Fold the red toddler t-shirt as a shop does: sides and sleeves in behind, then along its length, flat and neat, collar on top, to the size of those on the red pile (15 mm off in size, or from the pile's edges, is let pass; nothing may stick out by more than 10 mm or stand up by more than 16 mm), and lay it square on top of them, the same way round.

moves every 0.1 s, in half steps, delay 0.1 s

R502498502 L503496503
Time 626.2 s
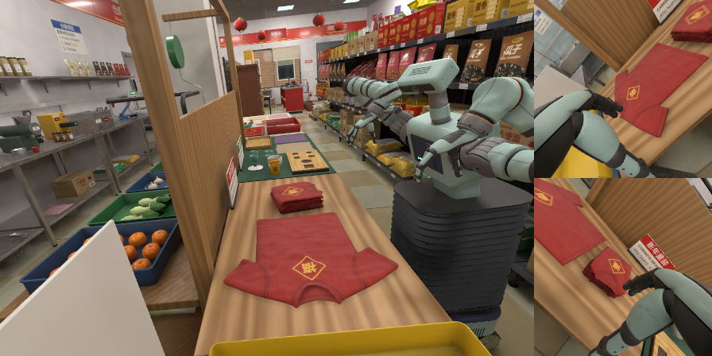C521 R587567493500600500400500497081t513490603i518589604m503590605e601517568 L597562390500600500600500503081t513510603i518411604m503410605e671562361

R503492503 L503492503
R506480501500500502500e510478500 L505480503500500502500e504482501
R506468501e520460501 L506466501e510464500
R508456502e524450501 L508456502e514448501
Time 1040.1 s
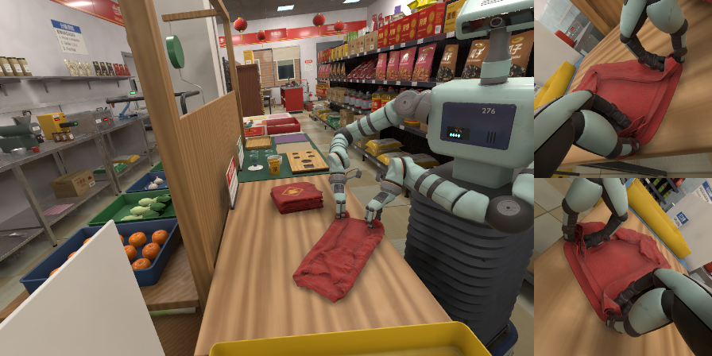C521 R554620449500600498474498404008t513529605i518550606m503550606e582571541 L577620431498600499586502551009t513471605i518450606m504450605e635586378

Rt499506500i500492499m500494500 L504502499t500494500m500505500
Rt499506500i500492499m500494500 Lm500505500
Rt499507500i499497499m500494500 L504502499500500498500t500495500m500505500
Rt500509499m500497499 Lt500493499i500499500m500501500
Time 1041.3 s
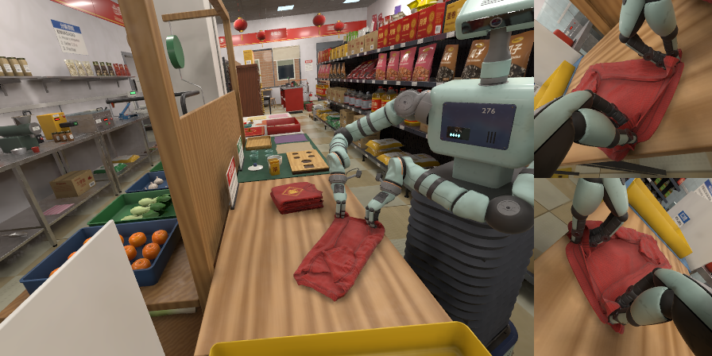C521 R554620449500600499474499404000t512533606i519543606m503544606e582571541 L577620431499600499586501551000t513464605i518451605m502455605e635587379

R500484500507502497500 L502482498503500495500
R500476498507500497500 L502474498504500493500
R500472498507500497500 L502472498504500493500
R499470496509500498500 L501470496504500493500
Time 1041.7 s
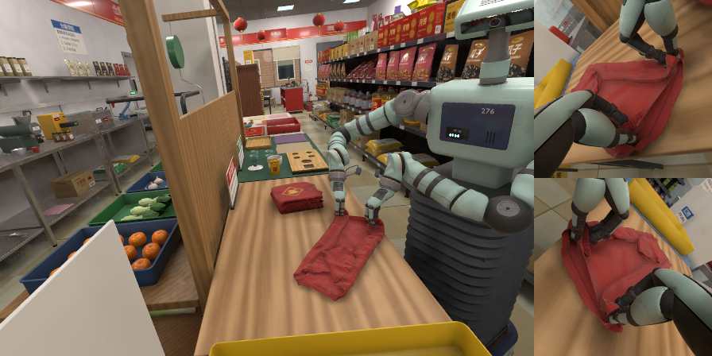C521 R554616449502600504473504404000t512533606i519542606m503544606e579568540 L577616431504600502586495551000t513464605i518451605m502456605e635587380

R495470493509500498500 L498470491506500493500e491486496
R494470490509500498500 L496472489506500493500e483476486
R494472488509500498500 L494474488504500493500e481472483
R495476487508500500500 L494476488504500493500e483476486
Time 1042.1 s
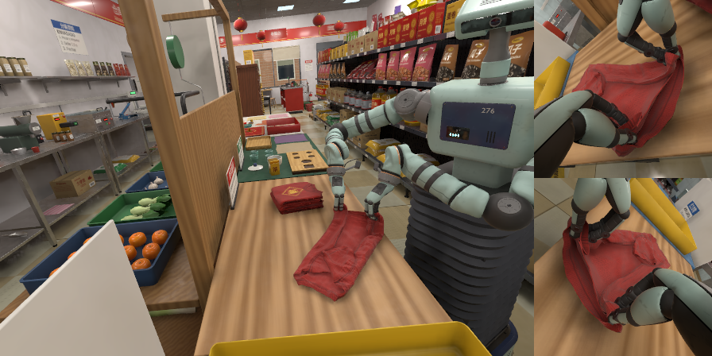C521 R552610447503599511473511404000t512533606i519542606m503544606e575564536 L576610429510599506586489550000t513464605i518451605m502456605e632583378

R496480489506500499500 L498480489503500495500e487478487
R499486494 L500486492e489482487
R501492496 Le494488492
hold
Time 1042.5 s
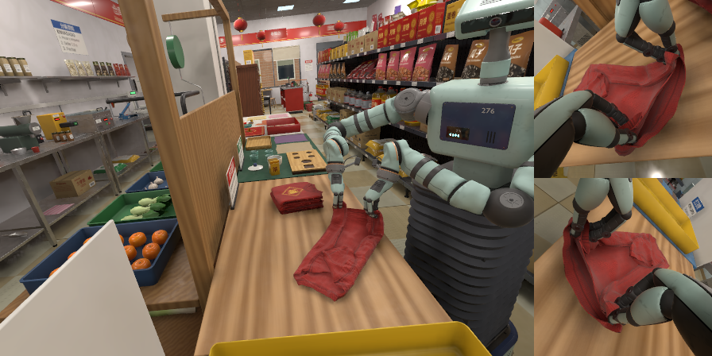C521 R551608446504599513473514405000t512533606i519542606m503544606e573562533 L575608427512599507585486550000t513464605i518451605m502456605e630579375

hold
R502496498 L502496498
R499490494500500498500 L499490494502500500500e496492491
R496484489501500496500 L496484489506500501500e492482482
R492478482503500495500 L493478484508500500500e490472471
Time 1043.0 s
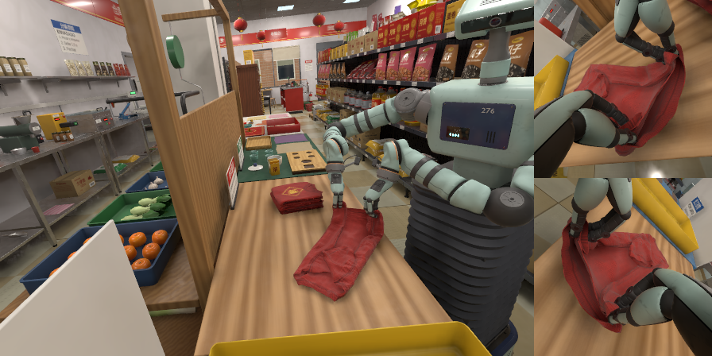C521 R551607445505599514473514405000t512533606i519542606m503544606e571562532 L575606427512599508585486550000t513464605i518451605m502456605e629577373

R487472475504500493500 L490474479510500500500e490464465
R484468470504500491500 L486470472510498500500e490462463
R483468467504500493500 L484468470511498498500e495472468
R479468466506500493500 L483468467509500498500
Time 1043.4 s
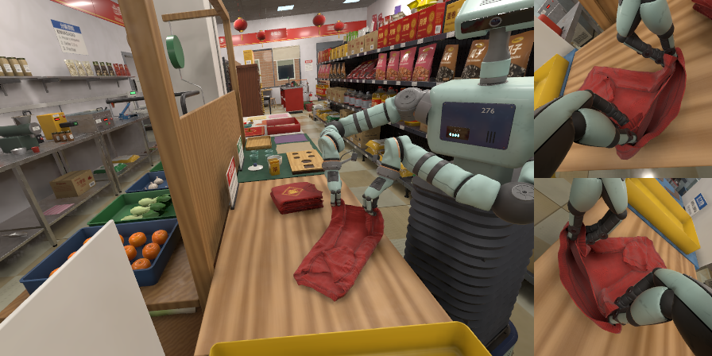C521 R547600439512598517475519405000t512533606i519542606m503544606e567558524 L571600421512598516585481549000t513464605i518451605m502456605e627570365

R479470464505500495500 L481470467507500497500
R481474467505500497500 L481476467507500495500
R482478469505500497500 L482478469507500495500
R487482476505500497500 L487482475
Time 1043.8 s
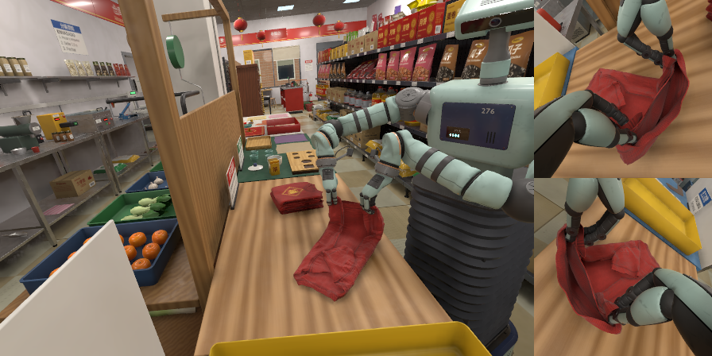C521 R543596432515597520475524406000t512533606i519542606m503543606e563555514 L567596415515597521584476548000t513464605i518451605m502456605e627567362

R491486484504500499500 L492488482502500498500
R498492491 L498492491
R500496498
hold
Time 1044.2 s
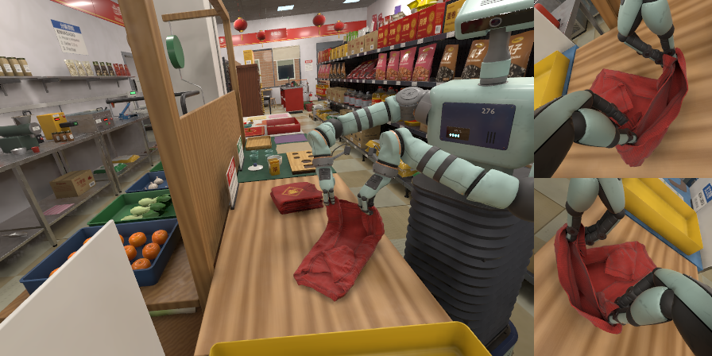C521 R541594429516596523476526407000t512533606i519542606m503543606e562554510 L565594412516596523584474548000t513464605i518451605m502456605e627566361

hold
L502498498
B503501500
B511506500
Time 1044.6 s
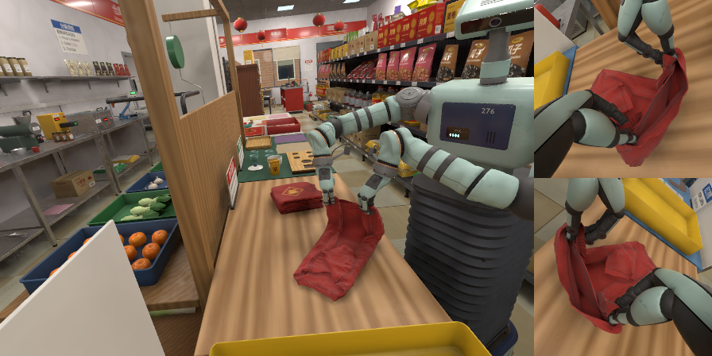C521 R541594429516596522476526407000t512533606i519542606m503543606e561554510 L565594412516596523584475548000t513464605i518451605m502456605e627566360

B524513500
B536519500
B545523500
B550526500
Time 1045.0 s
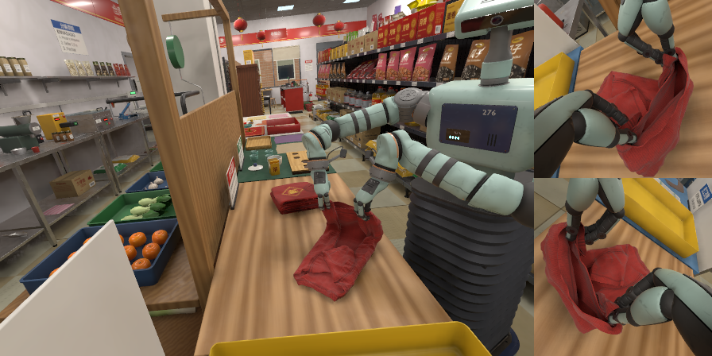C521 R531594416516596523476526407000t512533606i519542606m503543606e552554496 L556594399516596523584475548000t513464605i518451605m502456605e618566347

B552527500
B548525500
B541521500
R509492506 B531516500
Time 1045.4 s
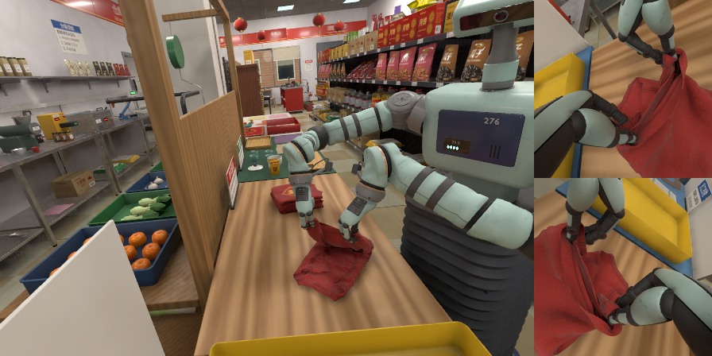C521 R517595396516596523476526407000t512533606i519542606m503543606e538554478 L541595379517596523584474548000t513464605i518451605m502456605e604566328

B518510500
hold
hold
hold
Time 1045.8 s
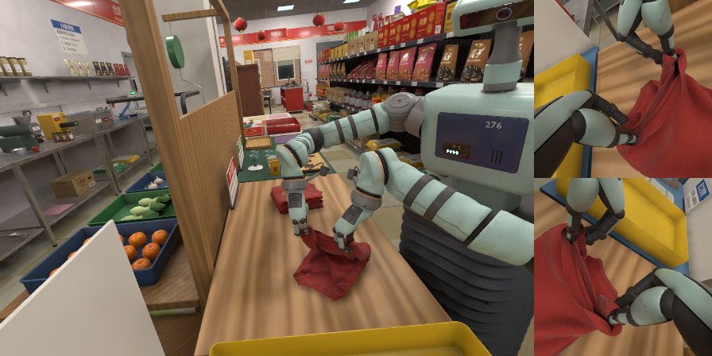C521 R515594392516596523476526407000t512533606i519542606m503543606e536553474 L539594375516596523584475548000t513464605i518451605m502456605e601566323

hold
hold
hold
hold
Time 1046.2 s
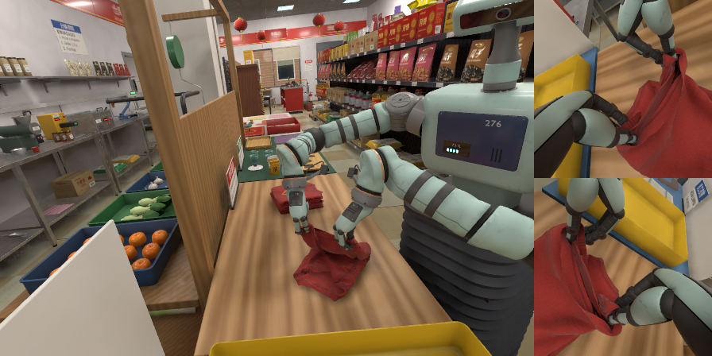C521 R514594392516596523476526407000t512533606i519542606m503543606e536554473 L538594375516596523584474548000t513464605i518451605m502456605e601566324

hold
hold
hold
hold
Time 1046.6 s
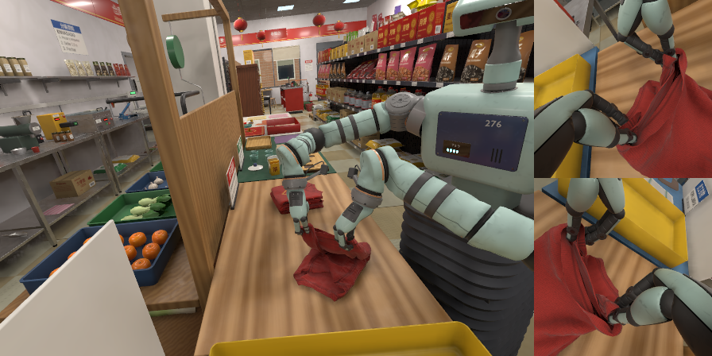C521 R515594393516596523476526407000t512533606i519542606m503543606e536554473 L539594375516596523584475548000t513464605i518451605m502456605e601566324

R499502496502500498500 L499502494502500498500
R497506493 L498506491
R498512489505500497500 L494512488505500497500
R496516489507500495500 L493516486507500495500
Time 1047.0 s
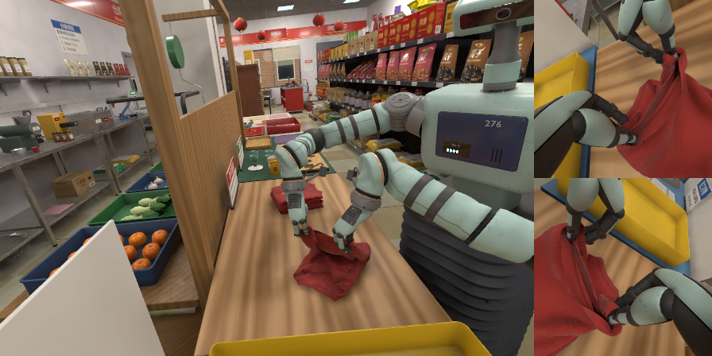C521 R514596391518595525476528407000t512533606i519542606m503543606e535554471 L538596374518595525584472547000t513464605i518451605m502456605e602567324

R492520488509500496500 L492520482507500495500
R493524486509500496500 L490524481509500496500
R493526486510500494500 L492526482510500494500
R493524486508500494500 L491526484510500494500
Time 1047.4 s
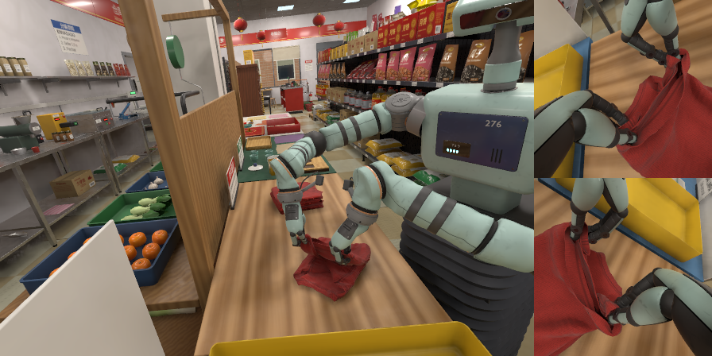C521 R512602389522592531478536409000t512533606i519542606m503543606e535555463 L535602370522592531582465545000t513464605i518451605m502456605e604570323

R493526486507500495500 L493526484510500494500
R495526487509500496500 L493526484507500495500
R494524488509500496500 L495524487507500495500
R494522490507500495500 L496522489507500495500
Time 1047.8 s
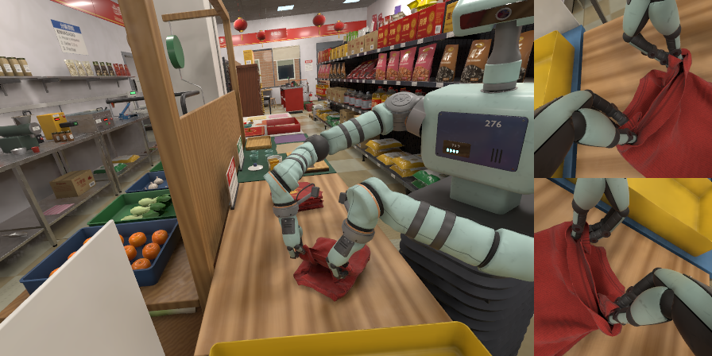C521 R510608386526589537479543412000t512533606i519542606m503543606e536557455 L533608367526589537581459542000t513464605i518451605m502456605e605572324

R497516493505500497500 L498516491505500497500
R499510496504500499500 L497510495502500498500
L500504498502500498500
R502498500
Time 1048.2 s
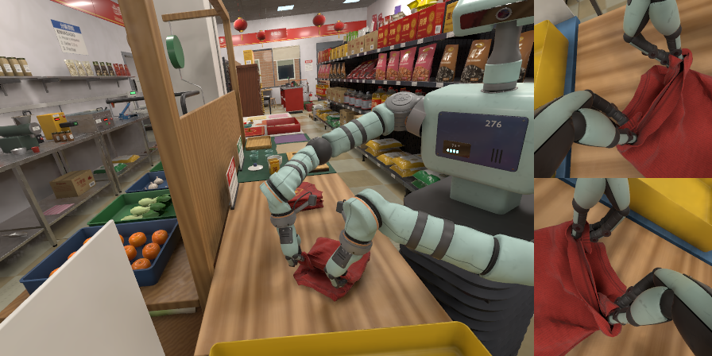C521 R509611385528587540480546413000t512533606i519542606m503543606e537558451 L532611366528587539580456541000t513464605i518451605m502456605e605573324

hold
hold
L502496500
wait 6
R501500496500500498500 L500500498
R499504494 L499504496502498498500
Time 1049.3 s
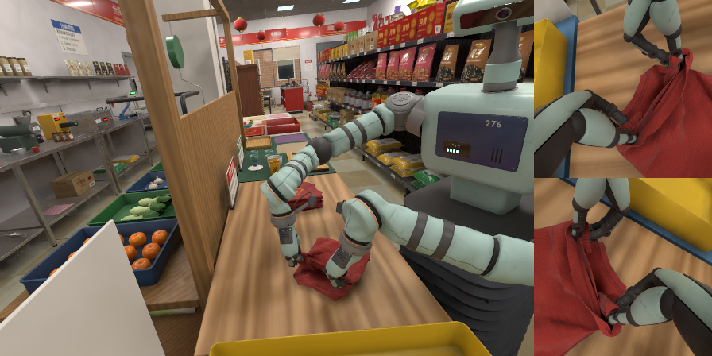C521 R509611385528587540481546413000t512533606i519542606m503543606e537558450 L532611366528587540580456541000t513464605i518451605m502456605e605573324

R496510491502502498500 L495510493
R492514488505502497500 L496514491502500498500
R492516488 L496516491503500497500
R496516489502500498500 L496516491503500497500
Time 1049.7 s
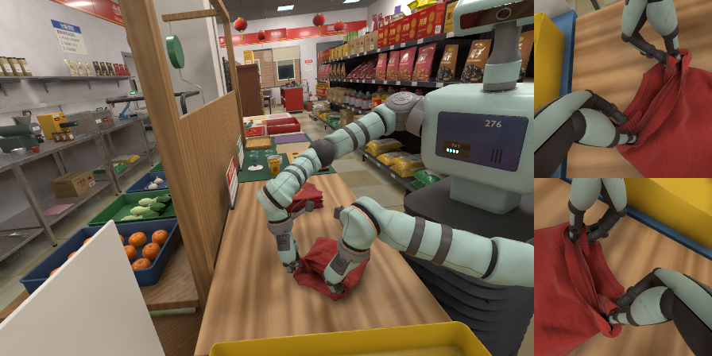C521 R507615382531586542481549415000t512533606i519542606m503543606e538558444 L531615364530585542578452541000t513464605i518451605m502456605e605574325

R498512491 L497512495
R499508496502500500500 L498508498502500500500
hold
hold
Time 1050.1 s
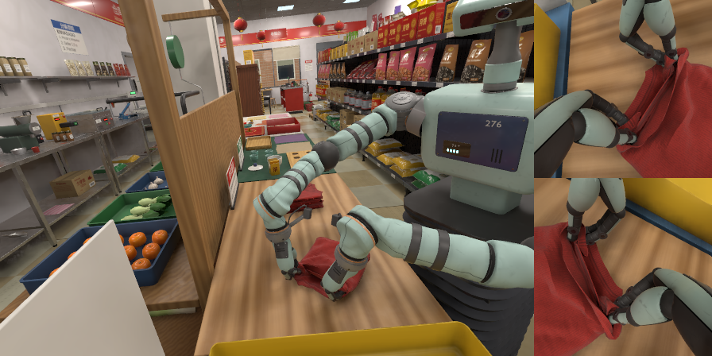C521 R506617381531585543481550415000t512533606i519542606m503543606e540558440 L530617363531585543578452540000t513464605i518451605m502456605e605574326

R504496501
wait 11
R502496500495498503500 L501496496495500503500
R500496498490498506500t502520493i498490496m501495497 L499496496492500506500t501484494i499509497m502504498
R499496496490498508500t501505497i499501499m501504499 L499496496490500508500t500499498i500501499m501496499
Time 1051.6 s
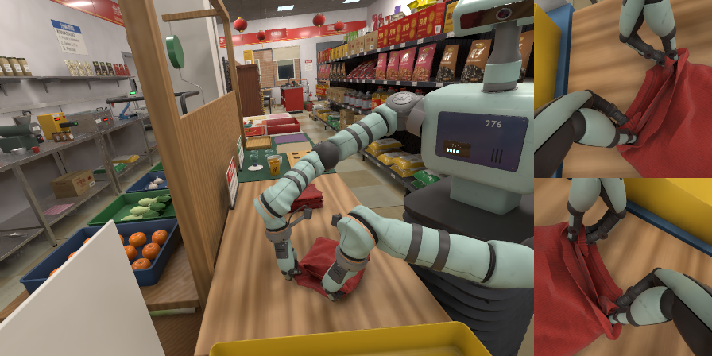C521 R506617381529586541481547414000t512533606i519542606m503543606e539559442 L530617363529586541579454541000t513464605i518451605m502456605e605574326

R498494498490500508500t500492498i500513500m501511499 L501496496488500508500t499511499i500494500m501490500
R500496498488500509500t500489498i499513499m501512499 L501496496486500509500t499514499i500493500m501489500
R501496496485500511500t501487499i499513499m500510500 L499496496485500511500t499514499i500493500m501491500
R499494496483500511500t500493500i499506500m500504500 L497496493485500511500t499507500i500497500m500496500
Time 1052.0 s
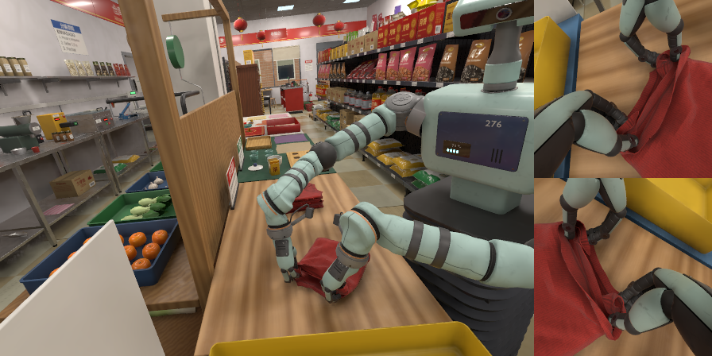C521 R505617379523591533478538410015t512527604i518554605m504554605e538561448 L529617362523592533581463545016t513474604i517445605m504446605e606574325

R497496493483500511500i500501500 L498498491485500511500t500502500
R494496488485500511500 L494496488485500511500
R493496486485500511500t500501500 L493496486485500511500
R491496486488500509500 L491496486488500509500
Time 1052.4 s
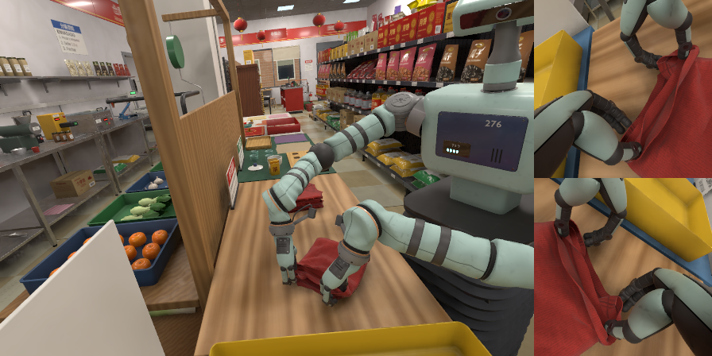C521 R503617377516596522476525406023t513522604i518557605m503557605e539563452 L527617359516596522584475548022t513478604i517444605m503443605e606574324

R491496486488500508500 L491494486490500508500
R491492484490500508500 L491492486490500508500
R493488486492500506500 L493490486490500506500
R496480491495500505500 L496480489493500505500
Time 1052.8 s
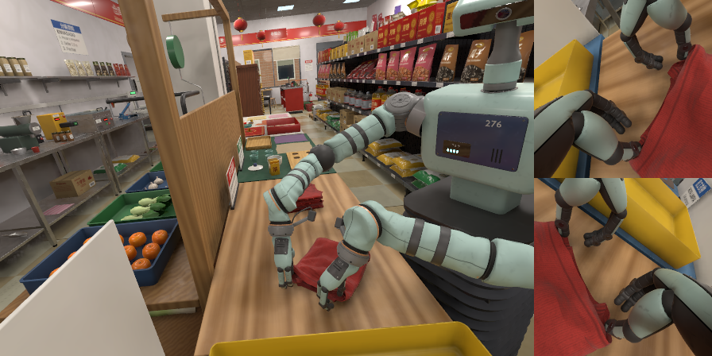C521 R500616373509599514475516405021t513523604i518556605m503557605e539564452 L524616355509599513585485550022t513478604i517444605m503443605e606574324

R499472494495500503500 L499470494
R502462498 L500462498
R504460501 L502462500
R502474502 L504474501500500502500
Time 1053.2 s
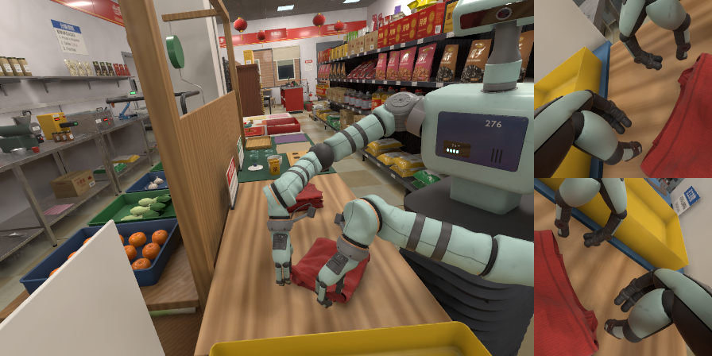C521 R500610372508599512474513404021t513523604i518556605m503557605e538562453 L524611354508599512585487550022t513478604i517444605m503443605e605571323

hold
hold
R504496499
hold
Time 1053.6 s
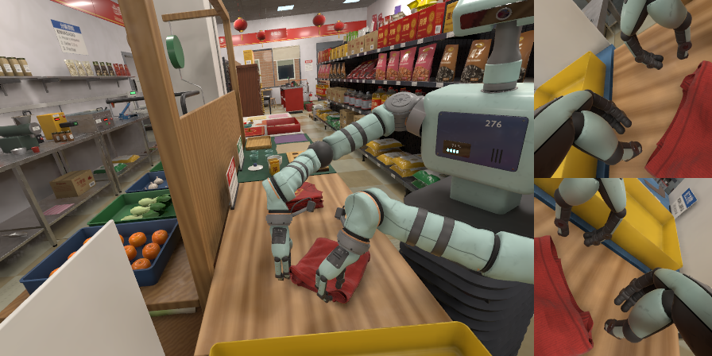C521 R500609372508599512474513404021t513523604i518556605m503557605e538561453 L524609354508599512585487550022t513478604i517444605m503443605e605571323

hold
Rt512504500i500510501m500504502
Rt533520493i502530499m500519504 L502496500
Rt542536481i503548489m500547498
Rt530548468i504548480m500557487
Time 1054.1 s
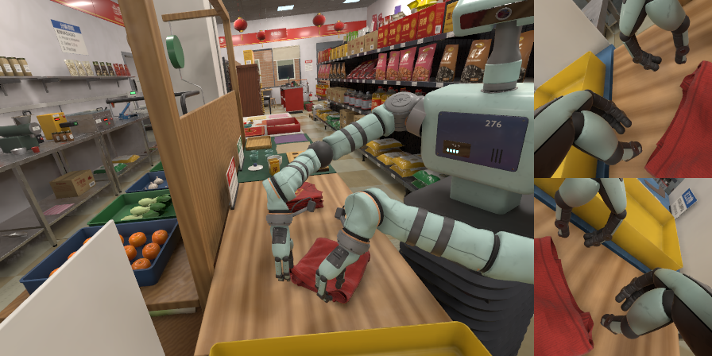C521 R500609372508599512474513404028t535532602i519576606m503569609e538561453 L524609354508599512585487550022t513478604i517444605m503443605e605571323

Rt503549462m500545482
Ri501515488m500524485
Rt490516487i500506494
Rt494506495i500505494m500508492
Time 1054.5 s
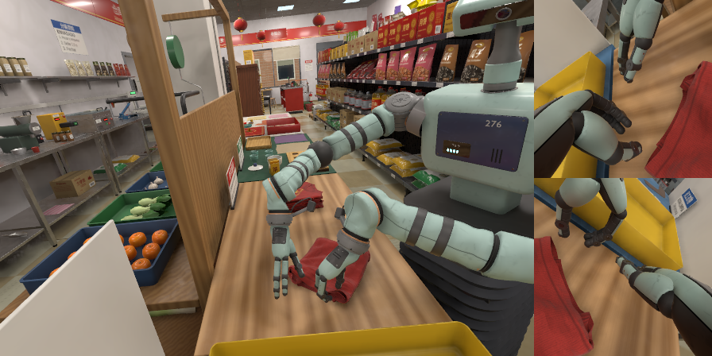C521 R500609372508599512474513404022t551584564i522616586m503622592e538561453 L524609354508599512585487550022t513478604i517444605m503443605e605571323

R503496503
R507496516498496502500t498501500
R511494533497492503500
R517492553494488507500
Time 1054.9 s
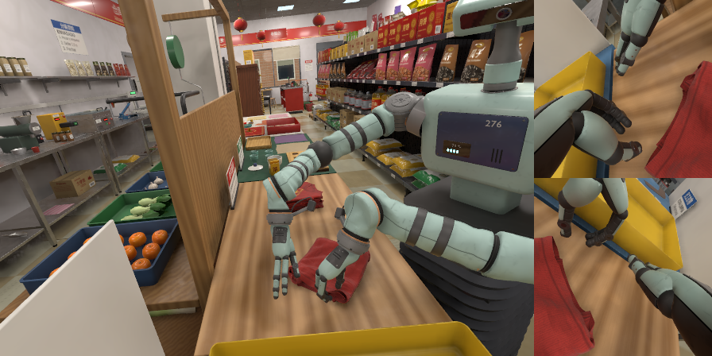C521 R501608374507599511476512404024t547588561i522620581m503628586e538562458 L524609354508599512585487550022t513478604i517444605m503443605e605571323

R520490566492484506500
R523492569492480506500
R526494565491478504500
R525494551491478502500
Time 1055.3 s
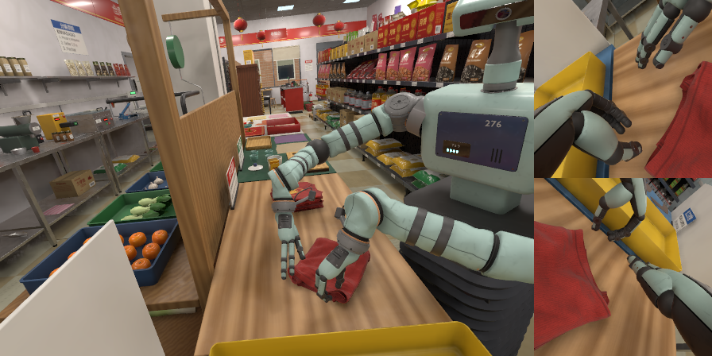C521 R505607388501600505488505401024t547587562i522620581m503629586e540564475 L524609354508599512585487550022t513478604i517444605m503443605e605571323

R524496538492478500500
R521498532490476500500
R520500527490476498500
R521500525492476498500
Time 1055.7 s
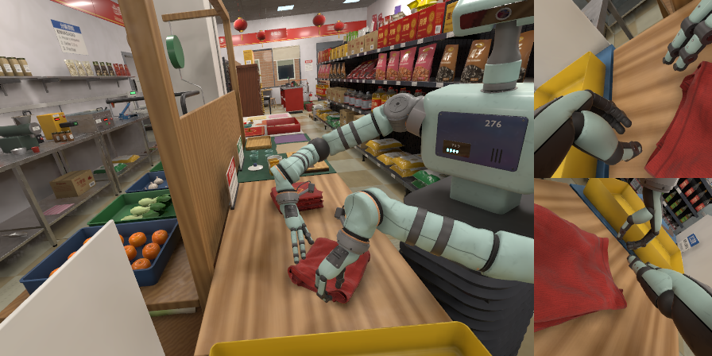C521 R509607396499600498506498400024t547587562i522620581m503629586e543566484 L524609354508599512585487550022t513478604i517444605m503443605e605571323

R521500523492476498500
R520498521492476498500
R520500519494476499500
R521500515495476497500
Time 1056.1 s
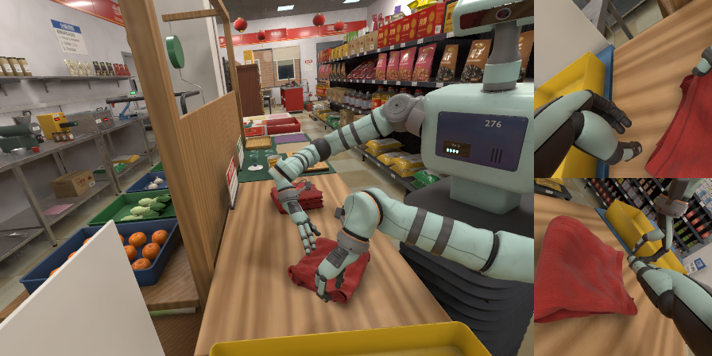C521 R514608402502600491526491404024t547587562i522620581m503629586e545568488 L524609354508599512585487550022t513478604i517444605m503443605e605571323

R522502513493476496500
R522500509493476496500
R523500505495476497500
R526502504495476497500
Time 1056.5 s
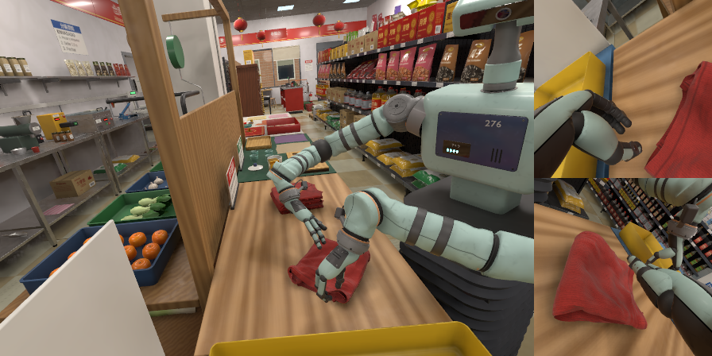C521 R518608404506599487541486410024t547587562i522620581m503629586e546569488 L524609354508599512585487550022t513478604i517444605m503443605e605571323

R531502501495476497500
R533502497495476497500
R536504496495476497500
R538506494495476495500
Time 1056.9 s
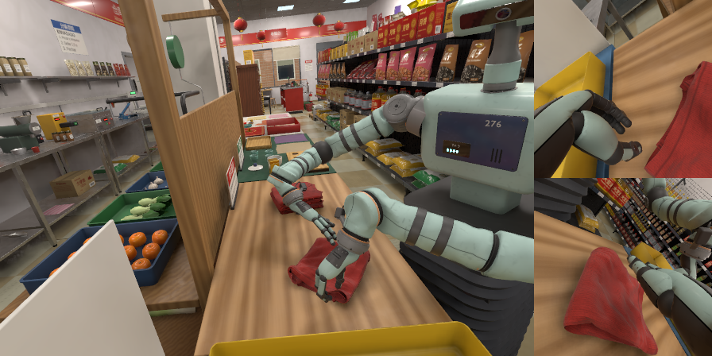C521 R524610404510598484557481420024t547587562i522620581m503629586e546571487 L524609354508599512585487550022t513478604i517444605m503443605e605571323

R541506493495476495500
R542506489495476495500
R544506487497476495500
R542506487497478495500
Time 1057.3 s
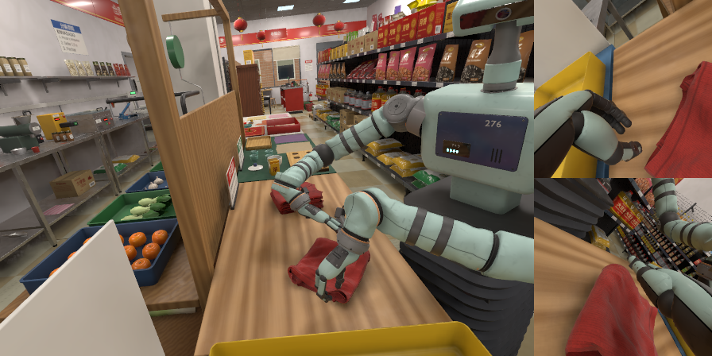C521 R533612402517597483569476432024t547587562i522620581m503629586e547574483 L524609354508599512585487550022t513478604i517444605m503443605e605571323

R538506486497480497500
R531504489498484498500
R525502491498490498500
R513500495498494498500
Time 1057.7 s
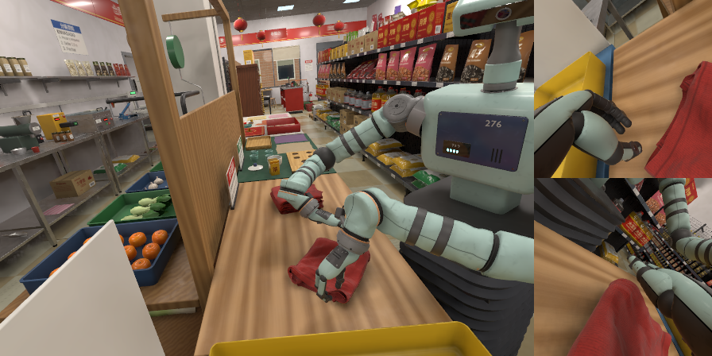C521 R540613400522596484577473443024t547587562i522620581m503629586e547575480 L524609354508599512585487550022t513478604i517444605m503443605e605571323

R507498497500498500500
hold
hold
R502502500
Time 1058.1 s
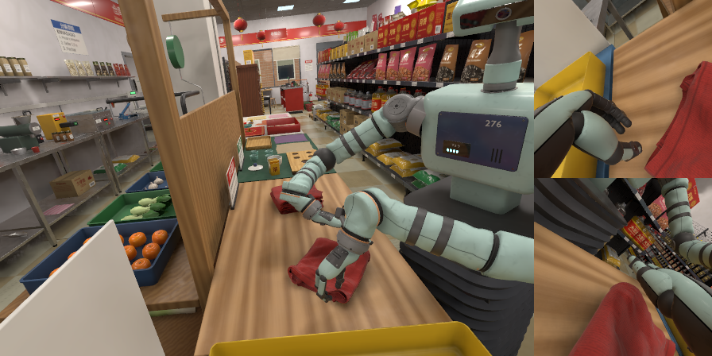C521 R541614399522596484578472444024t547587562i522620581m503629586e547576480 L524609354508599512585487550022t513478604i517444605m503443605e605571323

R502506500
R502510498498500498500
R502514498
R502518500498500498500
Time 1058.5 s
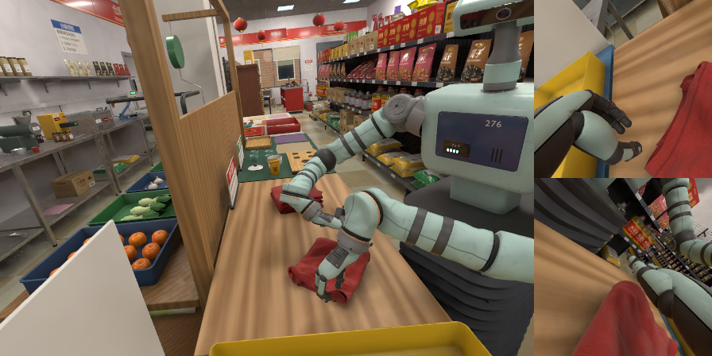C521 R541616399524596483578471444024t547587562i522620581m503629586e548577479 L524609354508599512585487550022t513478604i517444605m503443605e605571323

R504520501
R504520501
R502520498498500498500
R502520498
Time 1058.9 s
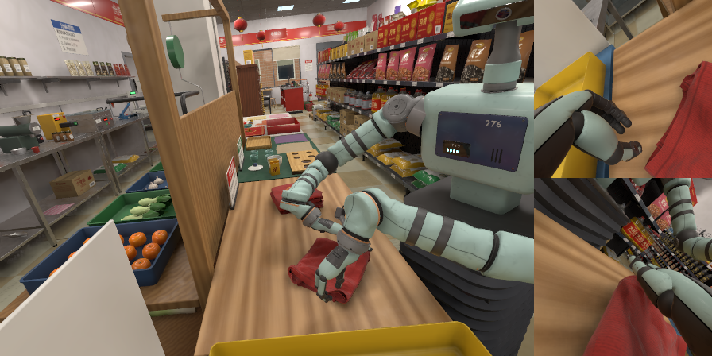C521 R541621399525595482578470445024t547587562i522620581m503629586e549580478 L524609354508599512585487550022t513478604i517444605m503443605e605571323

R504520501
R504520501500500500500
R504518501
R502518500498500500500
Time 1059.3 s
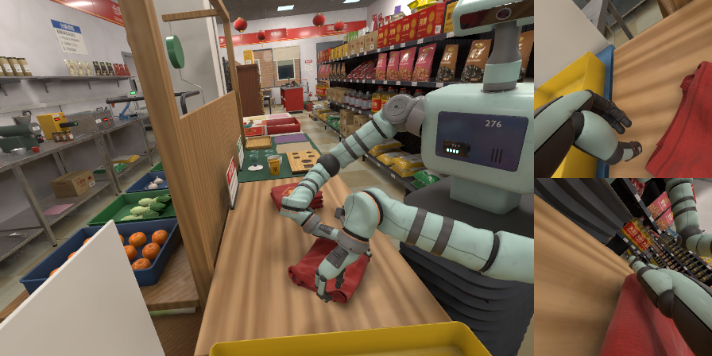C521 R541627399526595482577468445025t547587562i522620581m503629585e550582477 L524609354508599512585487550022t513478604i517444605m503443605e605571323

R502516498
R502510498
R502506500
R502502500
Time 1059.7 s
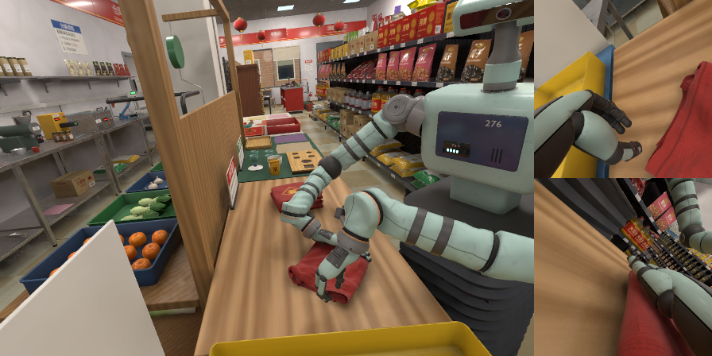C521 R541630399527594481577467445025t547587562i522620581m503629585e551583476 L524609354508599512585487550022t513478604i517444605m503443605e605571323

hold
hold
R502500500m501500501
R502504500
R502506500
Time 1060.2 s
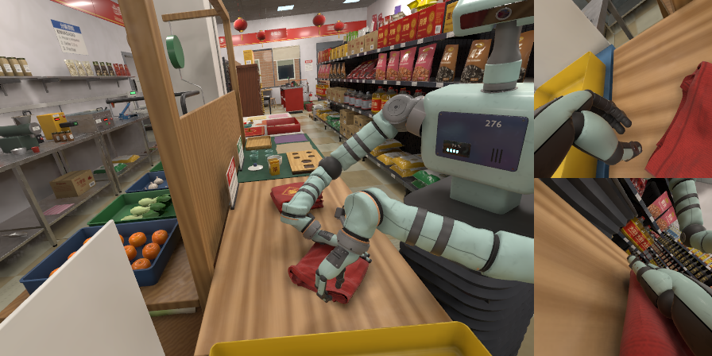C521 R541630399527594481577467445025t547587562i522620581m504630585e552584476 L524609354508599512585487550022t513478604i517444605m503443605e605571323

R502508500
R502508500
R502506500i501500501
R502506500m500498502
